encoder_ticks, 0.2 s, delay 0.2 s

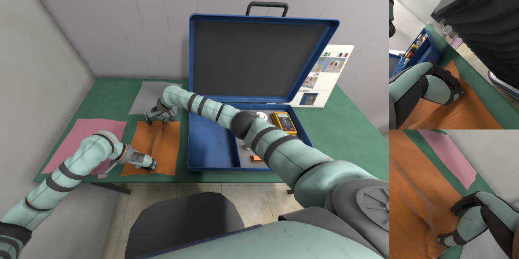R joints 67 15 -53 62 91 -66 -14, 545 78 792, 0 1 -100, 20 98 1, 51, tips 13 6 104, 18 70 105, 3 69 105. L joints 26 44 -33 123 103 -95 -18, 327 118 794, 0 0 -100, 20 98 0, 0, tips 17 -37 102, 19 -49 105, 5 -43 106. Torso joints 216. Base. Head -12 49. Camera 148 -15 1324, 52 -13 -84, -20 -98 3
2814,2215,1445,2751,3082,1294,1888,51,13,6,104,18,70,105,3,69,105,2341,2545,1677,3442,3216,968,1842,0,17,-37,102,19,-49,105,5,-43,106,216,0,0,2048,1917,2603

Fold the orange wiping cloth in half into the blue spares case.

2826,2186,1444,2709,3080,1302,1874,54,13,6,105,18,70,105,3,75,106,2341,2544,1677,3440,3218,969,1840,0,16,-57,92,17,-33,98,4,-31,100,216,0,0,2048,1916,2603
